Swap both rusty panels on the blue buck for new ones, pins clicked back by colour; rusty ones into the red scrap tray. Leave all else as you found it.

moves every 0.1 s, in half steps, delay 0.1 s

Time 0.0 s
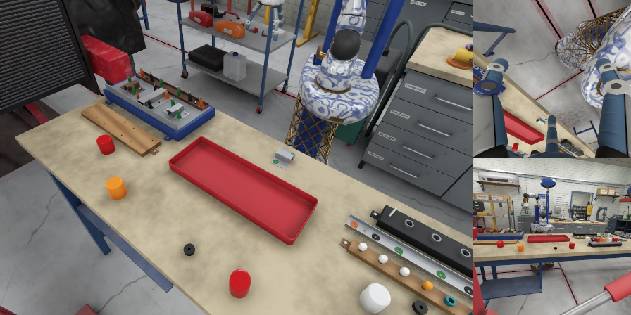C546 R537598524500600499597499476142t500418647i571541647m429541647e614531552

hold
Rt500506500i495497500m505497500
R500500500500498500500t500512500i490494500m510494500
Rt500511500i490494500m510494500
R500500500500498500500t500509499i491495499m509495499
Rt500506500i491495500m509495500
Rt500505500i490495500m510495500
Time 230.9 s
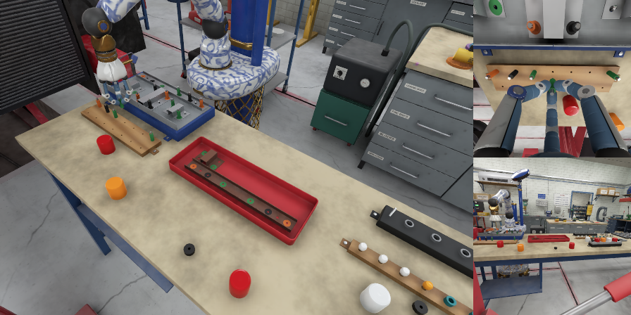C546 R411630448500600499541499409007t500489647i510506646m490505647e462540506

R543480596t500513492i485490490m518491488
R547494603501500498500t500515492i484489489m520490487
R546498605
R548500606t500514492
R548502604503502499500
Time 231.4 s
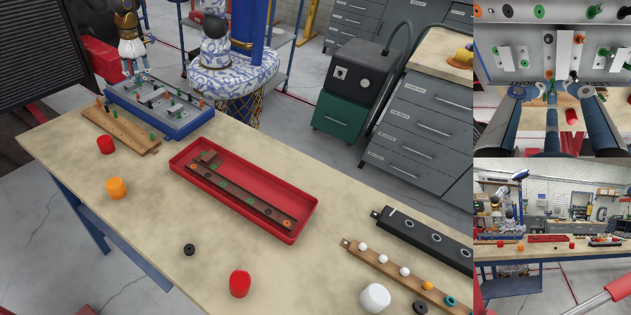C546 R423627475500600499541499409006t500489646i510506646m490506647e472527529

R547506601
R543514596
R532532571
R522546546
R510544520
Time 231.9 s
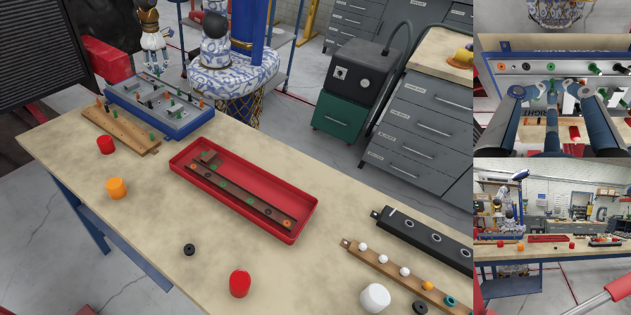C546 R432633496500600499540499408006t500489646i510506646m490506647e477524544

R502534507t500512493i486491491m517491489
R499518502t500510495i488492493m515492491
R500506500i489492493m514492492
hold
hold
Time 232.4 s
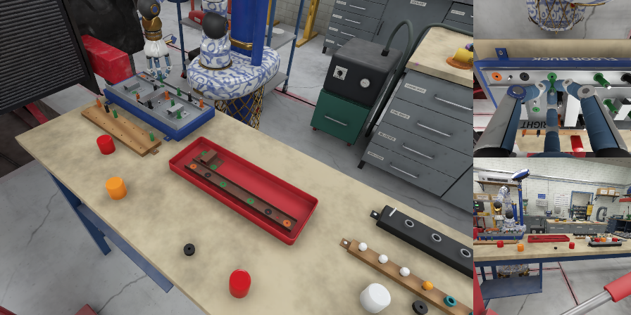C546 R432638497500600500540500408007t500489646i510506646m490506647e476524542

R498502499t500512493i486491491m517491489
R498506499497500501500t500515491i482489488m521489486
R498512499t500516491
R499516502i482488487
R500518500m521488485
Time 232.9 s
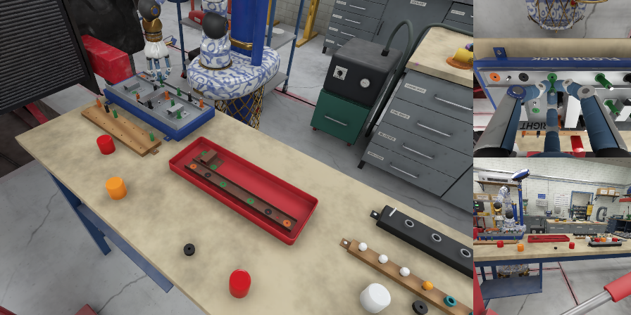C546 R432640497500600499540499408006t500489646i510506646m490506647e475524540

R500518500
R500522500t500518490i480487485m524487483
R500522500t500520488i477486483m526486481
R502518501t500522486i474485480m528484478
hold
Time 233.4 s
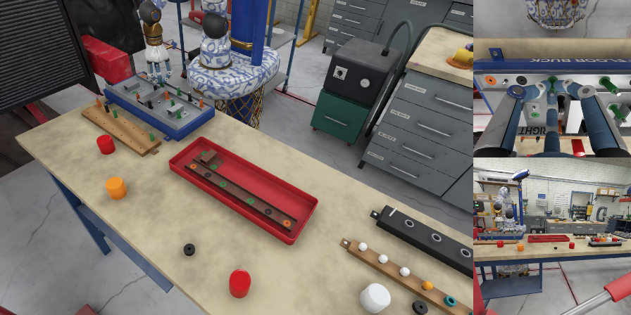C546 R432644496500600499540499408006t500490646i509506645m491505646e474525538

hold
R500502500t500519489i477486483m525486481
R500494500t500514492i483490489m519489487
R500492500t500510495i487492492m515492491
Rt500507497i492495496m510494495
Rt500506497i493495496m509495495
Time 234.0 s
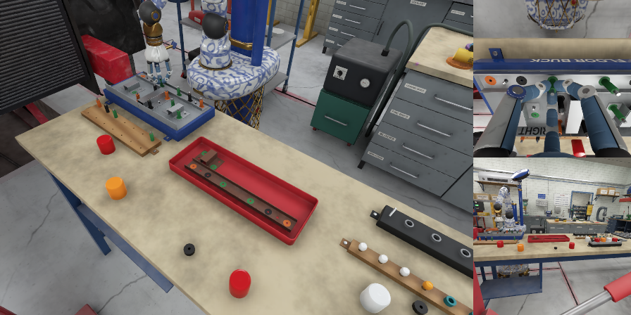C546 R432643496500600499540499408007t500489646i510506646m490506647e474525538

Rt500505497i494496496m508496495
Rt500504498i496497497m506497497
Rt500502499i498499499m502499499
R500496500500498500500t500499500i500501500m499500500
R500482500i501501500m499500500
R499466497t500498500i501501500m499501500
R487458489t500498500i502501500m498501500
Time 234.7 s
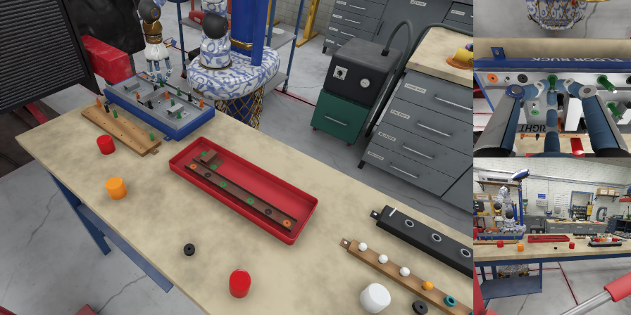C546 R432640496500600499540499409011t500487647i512507646m488506647e475524540

R469458474t500495500i504502500m495503500
R445472451
R425490436
R414500425m499501499
R414502425500500500500e455538410
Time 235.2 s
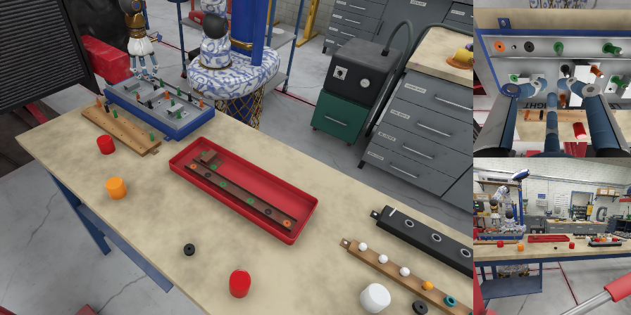C546 R417633483500600499541499409021t500482647i516509646m484509647e469528528

R413502427
R414502425
R414506425499502502500
R417512429
R433532443
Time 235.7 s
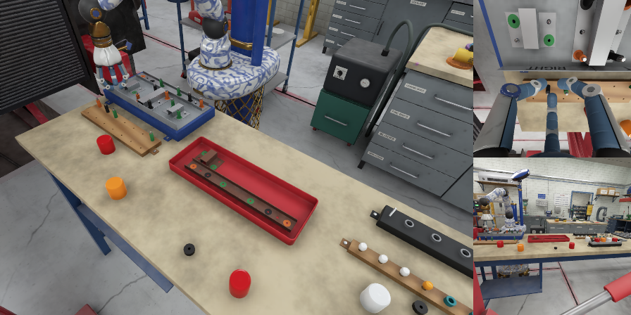C546 R397633465501600500540500408021t500482647i516509646m484509646e458538512

R454550461
R478558479
R492556493
R498546499
R500534500
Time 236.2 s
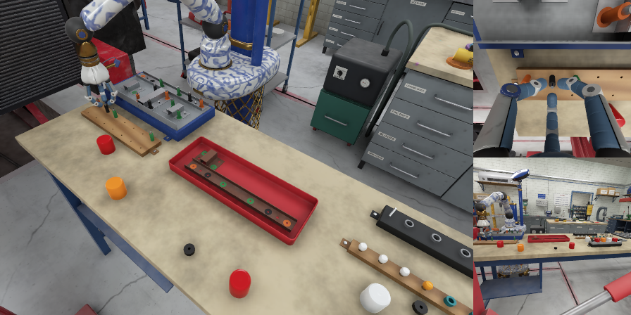C546 R388647458501600500540499408021t500482647i516509646m484509646e448551501

R500518500500500500500
hold
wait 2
R502498501t500505500i496497500m504498500
hold
Rt500505500i496497500
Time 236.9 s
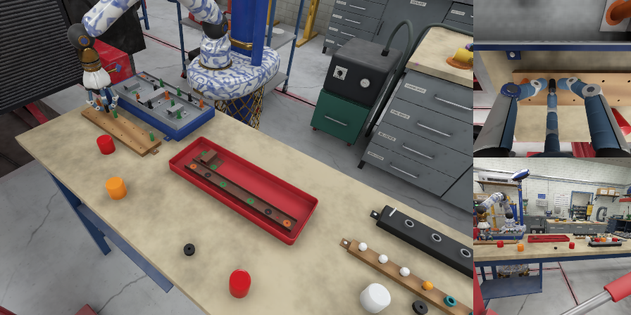C546 R389650458501600500540499408019t500483647i515509647m484509646e447552501

R499498502t500505500i496498500m504498500
Rt500505500i496498500m504498500
Rt500500499i498499500m499500500
Rt500505497i493496496m507495496
R500498500t500511494i486492491m514491491
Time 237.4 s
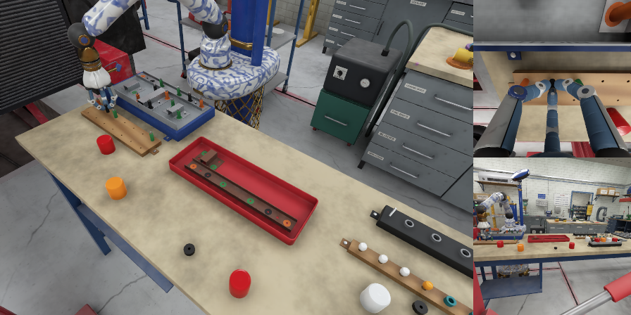C546 R389649458501600500540499408010t500488647i511506647m487508647e447551501

R500484500t500515492i482489487m519489488
R500464500i482490488
R500444500
R503428503e518476515
R514418522e529462527
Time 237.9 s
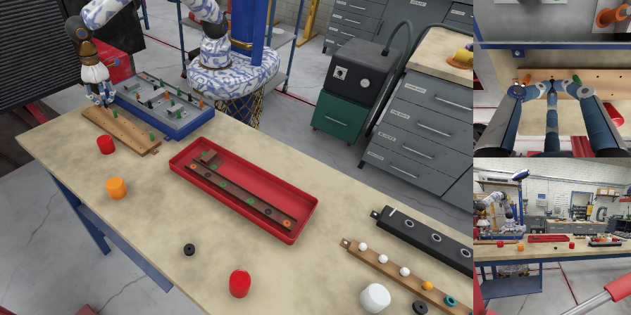C546 R389640458500600500540499408007t500490646i510505646m489506646e450548504

R529422544e540448544
R546446569
R558476584
R563494592
R564500595
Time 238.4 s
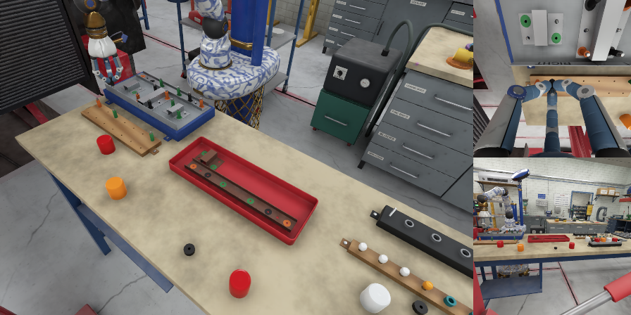C546 R397627471500600499540499408007t500490646i510505646m489506646e459535516

R564500595
R565500593
R562506589
R558516584
R543532564
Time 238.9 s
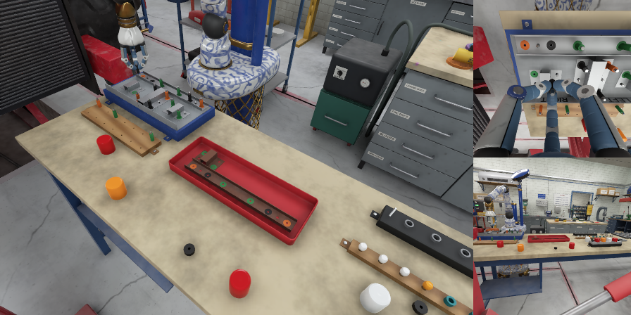C546 R415628498500600499540499408006t500490646i510505646m489506646e473524541

R527546539
R511544517
R504534506i482492489m518490488
R501518503
hold
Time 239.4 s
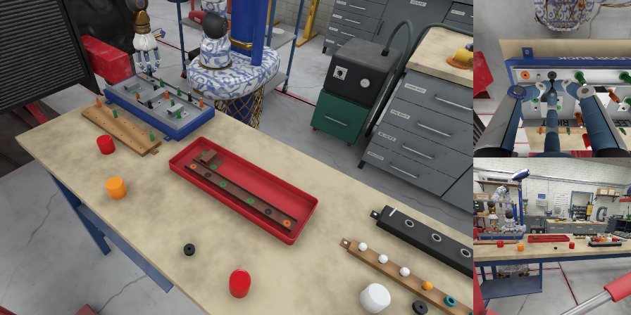C546 R420638506500600500540500408006t500490646i509505646m489506646e473525541

hold
hold
hold
R500502500498500499500t500516491i479490486m521488485
R500506500t500520488i474487481m526485480
R500512500t500521487i474486480m527485479
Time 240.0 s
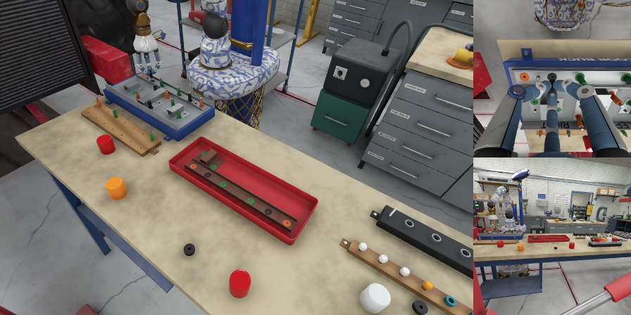C546 R420639506501600499540499408006t500491646i509505646m489506646e472525540

R500516500i473486479
R500518500
R500520500
R500522500
R500522500500502500500
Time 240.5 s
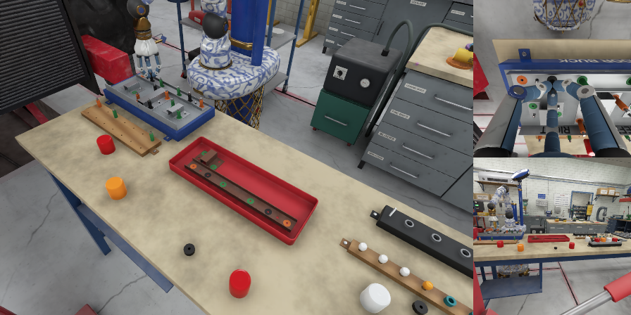C546 R420642505500600499540499408005t500491645i509505645m489507645e471525538

hold
hold
R502512501
hold
Rt500523484i470483475m530482475
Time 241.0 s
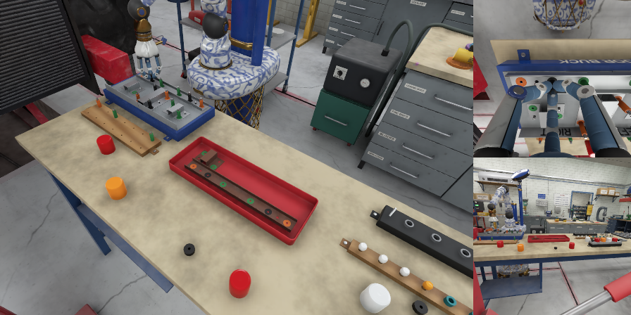C546 R420643506500600499539499408005t500491645i509505645m489507645e470525537

Rt500526481i468482470m533480471
R500514500i467481470m533480470
R500516500
R501518498t500526481
hold
hold
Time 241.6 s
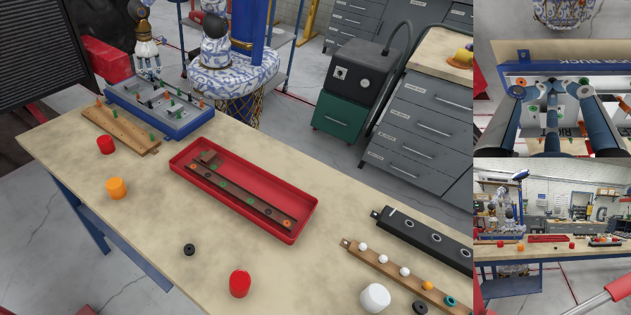C546 R420644506500600498539499408005t500492644i509504645m490506645e470525537

Rt500530478i463480464m537478465
R502520501t500531476i463480462m537478463
R503522499
R501524498
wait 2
R503508499t500528479i464481466m536479467
R503494499t500524484i469484474m531481475
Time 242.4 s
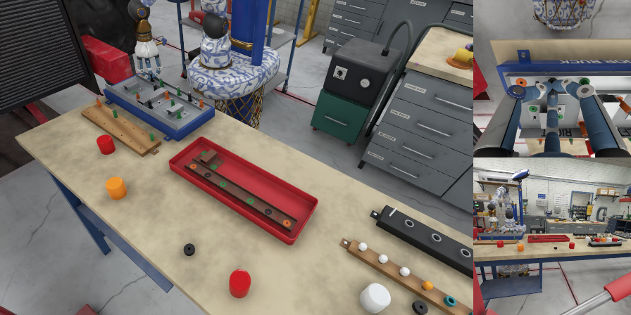C546 R420644506500600498539498408004t500492644i509503644m490507644e470526537

R501494498t500519489i475488482m525485482
Rt500513493i481491488m519488488
Rt500508496i488495493m512493493
Rt500506497i490497495m509494495
Rt500504498i493498497m506496497
R500498500500498500500t500502499i497499499m503499499
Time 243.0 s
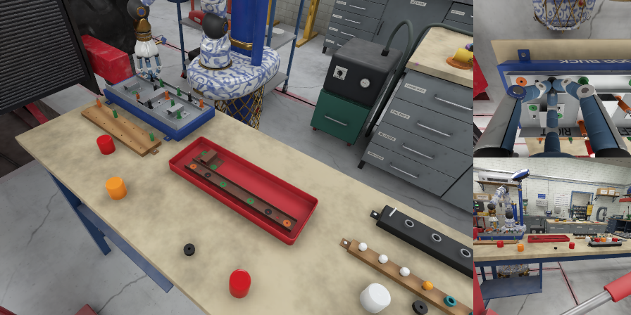C546 R420643506500600499539499408007t500490646i510504646m489507646e471525537

R500496500500496500500t500500499i500500499m501500500
R500484500t500499499i501500499m500500499
R499468497t500499499i501501499m499501499
R489456488t500498500i501501500m498501499
R473456476t500495501i504503501m497502501
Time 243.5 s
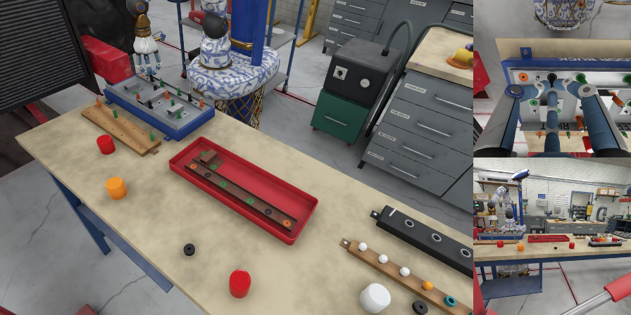C546 R419637505500600499541499409011t500488645i512505645m487508645e472525540

R447470452t500495501i504504501
R428488433t500496501
R419500423m499500500e452534413
R417502422m499500500
R417500422t500499500i500501500
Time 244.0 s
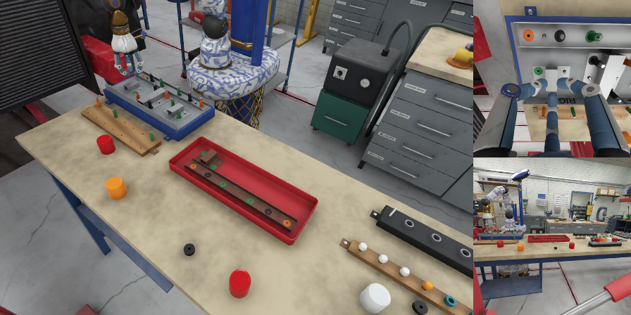C546 R402633488501600499541499409020t500482646i516508646m485509646e462531523

R417502422499502502500
R416506424
R420514425
R436532440
R454550456
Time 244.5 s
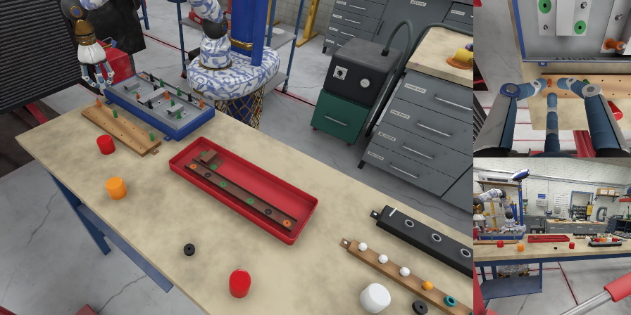C546 R381636468501600500540499408021t500482646i516509646m484509646e447547507

R476558479
R491556495
R500546500
R500532500
R500518500
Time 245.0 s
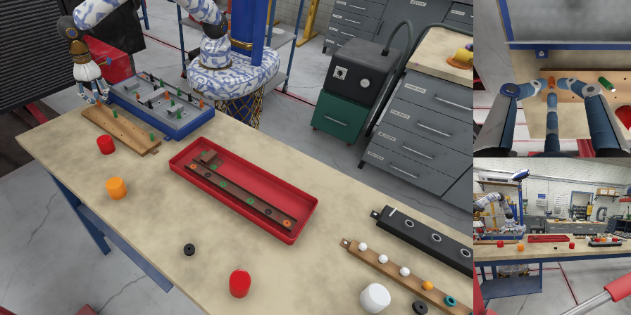C546 R378649465501600499540499408021t500482646i516509646m484509646e442553503

hold
hold
hold
R502498501t500504500i496498500m504498500
hold
Rt500504500i496498500m504498500
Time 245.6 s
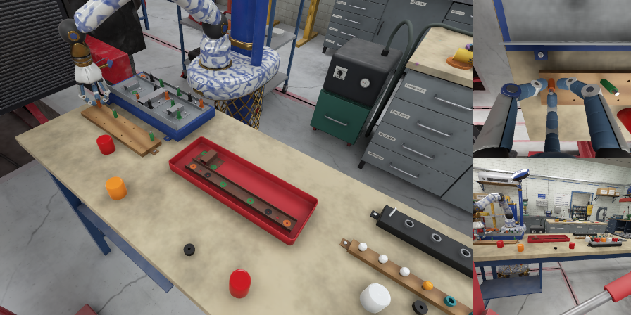C546 R379649465500600499540499408015t500485646i513508647m487508647e442553503

R500498500t500504500i496497500m504497500
Rt500504500i496497500m504497500
Rt500499500i496497500m500499500
Rt500503498i495498497m505497497
R500498500t500510495i489494493m512493493
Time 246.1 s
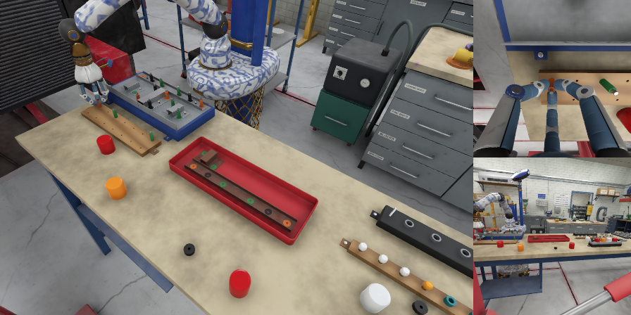C546 R379649465500600499540499408010t500486647i510506647m488506647e442553503

R500484500t500512494i488493491m515492491e508496496
R500466500i488493493
R500444500i489493493
R502428505t500510495m513492492
R513420524
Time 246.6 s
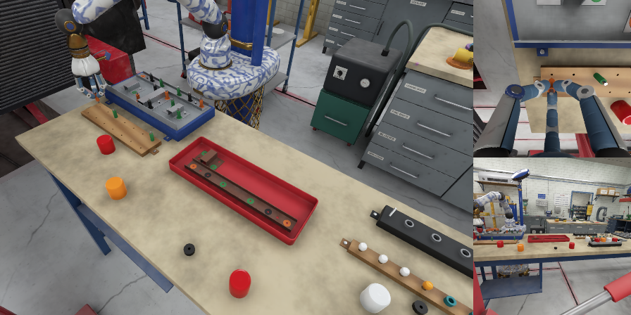C546 R378640465500600499540499408007t500488646i509505646m490506646e444551504

R527422545i488493492m514492491
R543446570
R554478587t500512494i486492491m516491490
R560494595t500514493i484491490m517490489
R561498598t500514492i484490489m518489488
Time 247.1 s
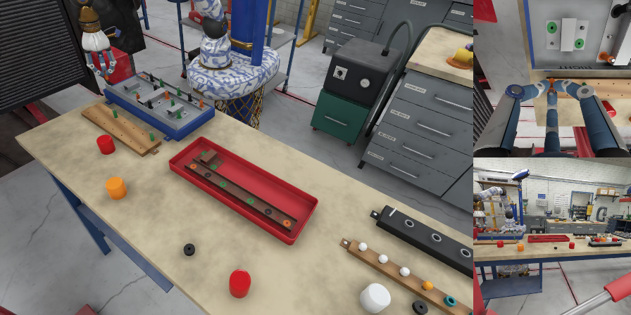C546 R390627484500600498540499408007t500488646i509505646m490506646e457534520

R559500597
R559502597
R558508594
R552516586
R541534565
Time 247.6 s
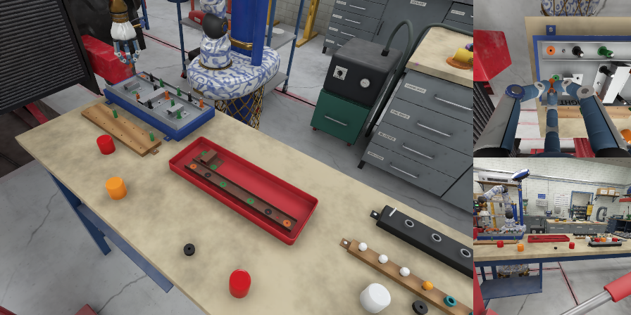C546 R405629509500600498540499408007t500488646i509505646m490506646e469525539

R526546541
R511544517
R502534505t500512494i486492491m515490490
R502518501t500510495i488493493m514491491
Ri489493493m513492492
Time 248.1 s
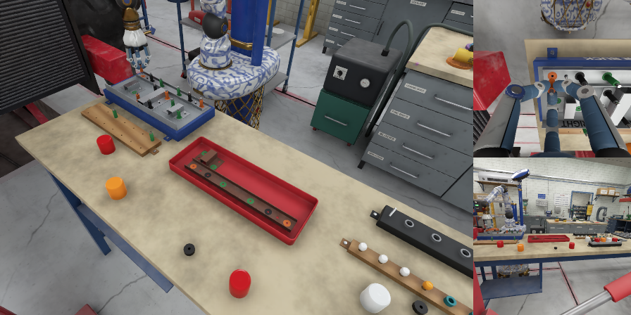C546 R408638515500600499540499408007t500488646i509505646m490506646e468526539

Rt500510495
hold
R498500499t500512494i487492492m515490490
R498502499t500515492i483489489m519488487
R498506499i482489488
R501512498m520488486
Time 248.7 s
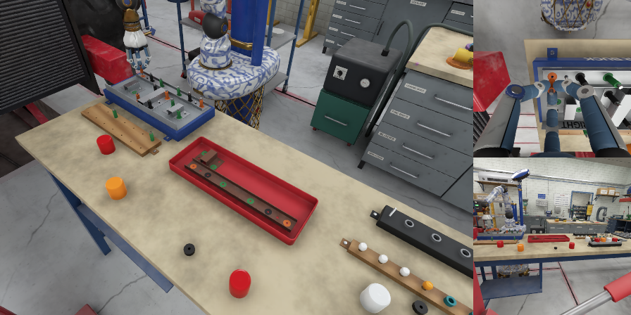C546 R408638514500600499540499408007t500488646i509505646m490506646e467526538

R500518500t500516491
R500522500
R500524500
R502526501t500518490i480488486m522486484
R502530501t500519489i478487484m524485482e489510477
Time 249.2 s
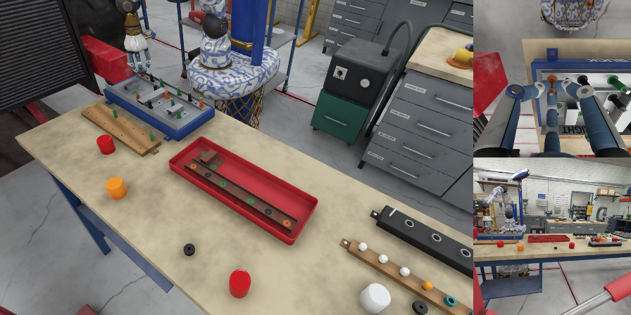C546 R408643514500600499540499408006t500488646i509505645m490506646e465527535

R502524501t500521487i474485479m527484479
Ri474485480
hold
R500520500
Rt500524485i471483476m530482475
R500522500t500526482i468481471m533480470
Rt500527482i467481470
R500524500m533480470
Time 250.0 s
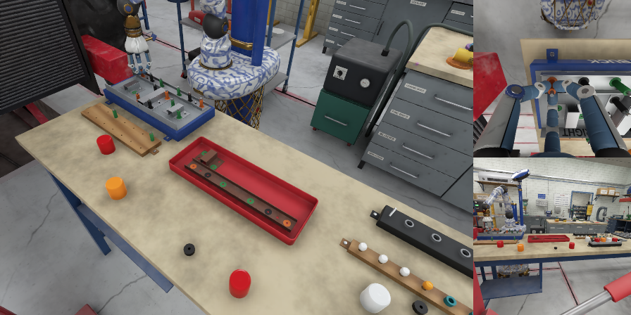C546 R408644514500600499540499408005t500490645i509505645m491506645e465527534

R500526500t500527482
R500528500
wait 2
R500510500t500522486i472484477m528483477
R500496500t500517491i478487485m522486485
R500494500t500511494i485491491m515490491
Rt500509496i488493494m512493494
Rt500507497i491495495m509494495
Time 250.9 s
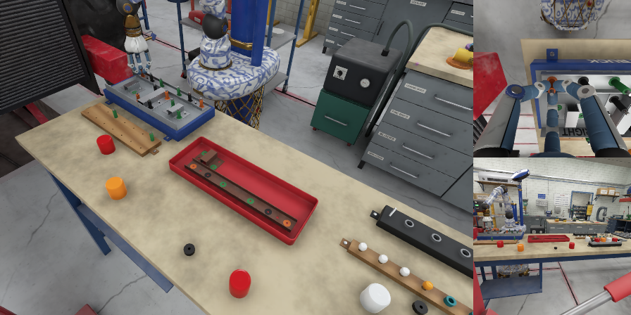C546 R408643514500600499540499408007t500488646i510505646m490506646e465527535

Rt500506498i492496496m508495496
Rt500504498i495497497m505497497
Rt500502499i498499499m502499499
R500496500500498500500t500500499i500500499m500500499
R500484500t500499500i501500500m499500500
R499470497t500498500i501501500m499501500
R498458489t500498500i502501500m498501500
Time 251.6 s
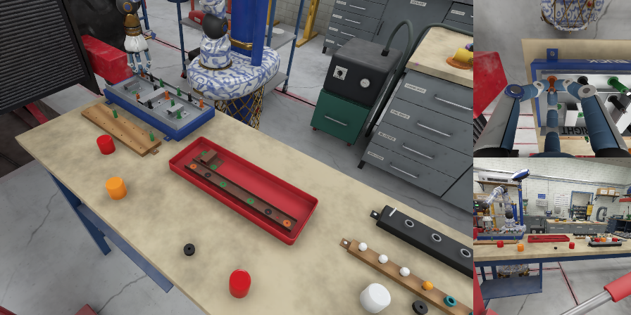C546 R408642514500600499541499409011t500486646i511506646m489507646e466527536

R495454473t500497500i504502500m496502500
R490468439t500497500i504502500
R485486410i503502500m497501500
R482498394
R482500394t500499500
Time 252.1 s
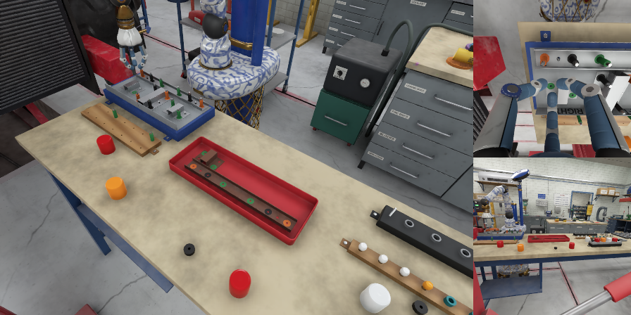C546 R406633499500600500541500409019t500482646i515508646m485509646e466528530

R484502395
R485502393
R482502394
R482502394497502501500
R482508394
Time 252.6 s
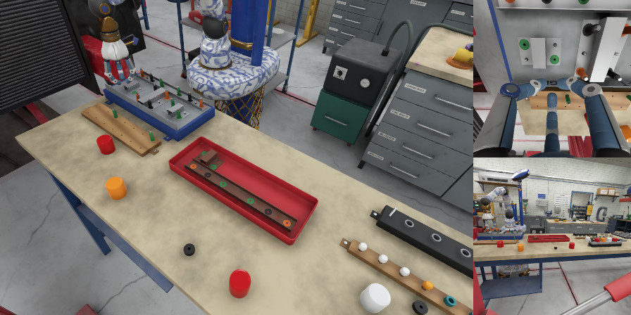C546 R402633474501600500541500409021t500482646i516509646m484509646e461535516

R484514401e480550436
R487534421e482548443
R492550451
R495556477
R498552495
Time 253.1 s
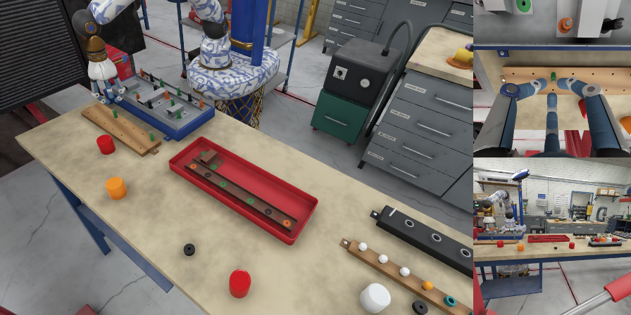C546 R399641451501600500540499408021t500482646i516509646m484509646e454548500

R499542502
R499530502
R500516500
hold
hold
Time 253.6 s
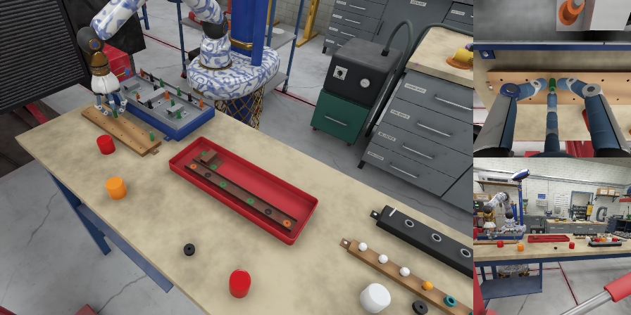C546 R398649450500600499540499408021t500482646i516509646m484509646e453550498

hold
R500500500500498500500t500505500i496498500m504498500
hold
R500500500500498500500t500505500m504498500
Rt500505500i496498500m504498500
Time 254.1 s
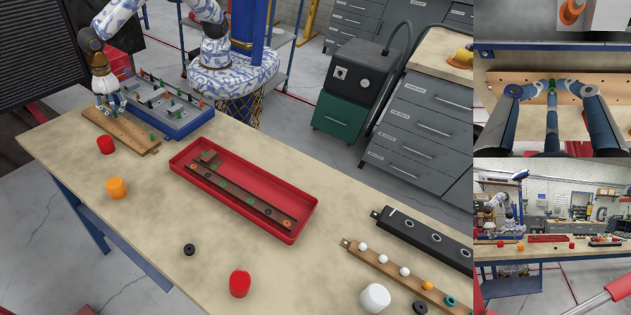C546 R399649450500600499541499409013t500486646i513507646m487508646e453550498

Rt500505500i496498500m504498500
Rt500499500i498499500m500499500
Rt500505497i494496496m507495496
R500498500t500511494i487492492m514492491
R499484502t500516491i482490488m519490487
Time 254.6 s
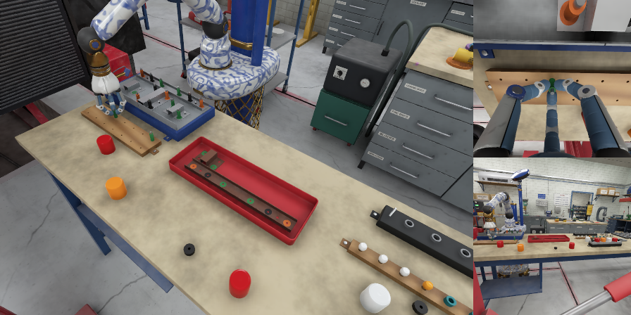C546 R399649450500600499541499409008t500489646i510506646m489506646e453550498

R499464502500502500500
R500442500500508500500
R503426503500514500500t500513493m518490489
R507418524500526500500
R514422550501534498500
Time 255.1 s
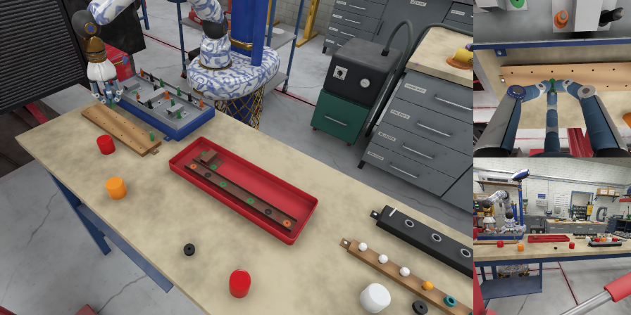C546 R399633452500600499531499405007t500490646i510506646m490506646e457544504

R524450578501534498500
R530480597500534500500
R531500604502534501500e540456561
R531512600503532499500e533466552
R523532574501528498500
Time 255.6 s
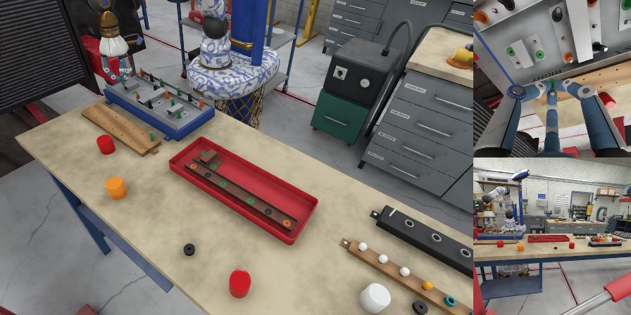C546 R405628474500600499503499400007t500490646i510506646m490506646e465533517

R512546544501524498500
R506544519503514499500
R502532507
R499516502
R500506500
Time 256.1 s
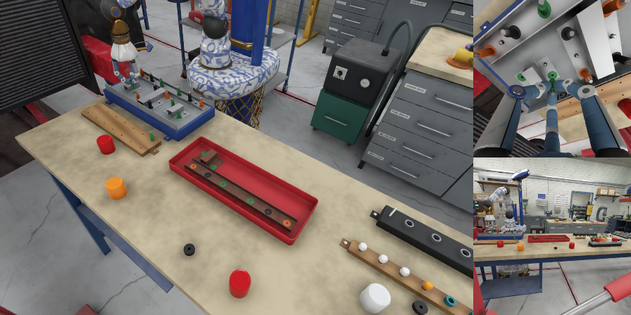C546 R408637482501600499489499401007t500490646i510506646m490506646e466532519

hold
hold
R500504500t500516491i480488486m521489486
R501510498t500520487i475485480m526486480
R503514499t500521487m527486479
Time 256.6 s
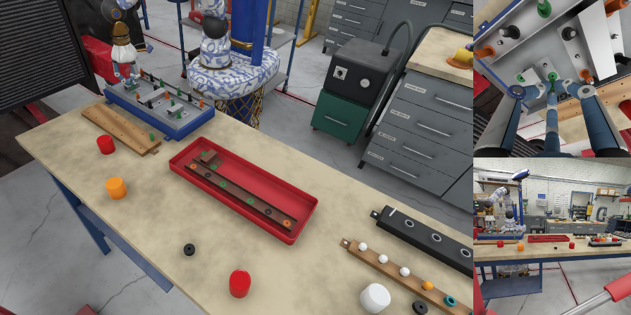C546 R408638482501600499489499401006t500490646i510506646m490506646e466532519

R502516501
R500518500
R500518500
R500520500
R500522500
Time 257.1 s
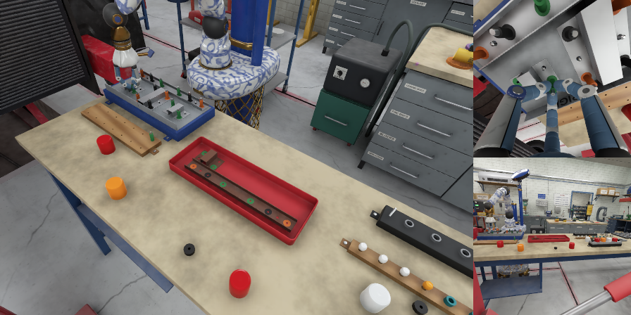C546 R408642482500600499489499401006t500490645i510506645m490506645e464533517

R500518500
R500512500
hold
hold
Rt500526482i469482473m531482472
R500514500t500527481i467481471m533481470
R500516500
R501518498
R501518498
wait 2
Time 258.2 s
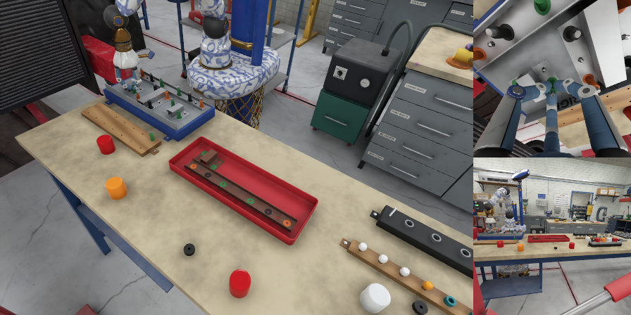C546 R408643482500600499489499401005t500491645i510506645m490505645e464534517

R501506498t500522486i472484478m528485478
R501494498t500516490i478488485m522488485
R500494500t500511494i485492491m515492491
Rt500508496i489494494m512494494
R500496500t500506497i492495495m509496495
Rt500505498i494496497m508496496
